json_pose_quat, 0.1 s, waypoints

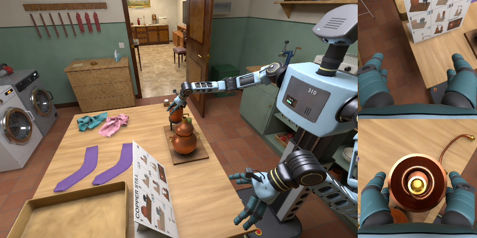R 585 -529 220, 25 -41 -88, -86 -52 0, 112, tips 19 -69 129, 19 69 129, -19 69 129, -19 -69 129. L 551 279 343, 56 -22 -80, -35 -94 1, 112, tips 19 74 127, 19 -73 127, -19 -73 127, -19 73 127. Base. Camera 791 533 867, -17 -81 -57, -98 22 -2
{"right": {"position": [0.585, -0.529, 0.220], "rotation": [0.120, 0.844, -0.476, 0.214], "gripper": 0.112, "thumb": [0.019, -0.069, 0.129], "index": [0.019, 0.069, 0.129], "middle": [-0.019, 0.069, 0.129], "ring": [-0.019, -0.069, 0.129]}, "left": {"position": [0.551, 0.279, 0.343], "rotation": [0.061, 0.934, -0.167, 0.311], "gripper": 0.112, "thumb": [0.019, 0.074, 0.127], "index": [0.019, -0.073, 0.127], "middle": [-0.019, -0.073, 0.127], "ring": [-0.019, 0.073, 0.127]}, "base": [0.000, 0.000, 0.000]}

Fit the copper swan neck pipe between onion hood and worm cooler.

{"right": {"position": [0.578, -0.518, 0.244], "rotation": [0.119, 0.846, -0.473, 0.216], "middle": [-0.019, 0.069, 0.130]}, "left": {"rotation": [0.060, 0.934, -0.172, 0.307], "gripper": 0.111}}
